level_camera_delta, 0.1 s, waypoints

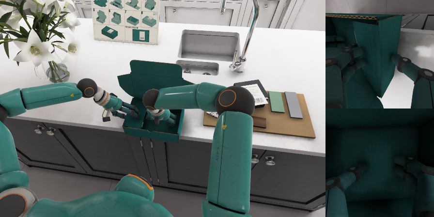R -39 803 533, 10 96 25, 98 -5 -19, 50, tips 0 -34 145, 12 33 147, -12 33 147. L -178 771 544, 54 84 3, -82 52 24, 47, tips 0 30 145, 12 -35 146, -12 -32 146. Base. Camera 824, -4 80 60, 100 5 0

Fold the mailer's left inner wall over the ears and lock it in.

R501511499499501499506t500493501i500500500m500499500 L499503500502499509482t500496500i500506500m500504500 B500500500
